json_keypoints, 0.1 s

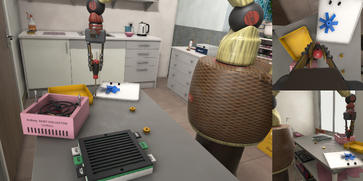R 676 -93 172, 1 1 -100, -100 -8 -1, 29. Camera 510 848 434, -4 -93 -37, -100 2 7
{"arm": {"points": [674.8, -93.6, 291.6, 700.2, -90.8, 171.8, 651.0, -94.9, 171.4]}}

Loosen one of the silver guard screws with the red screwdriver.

{"arm": {"points": [673.9, -85.8, 290.9, 695.0, -83.4, 171.1, 654.7, -86.7, 170.8]}}
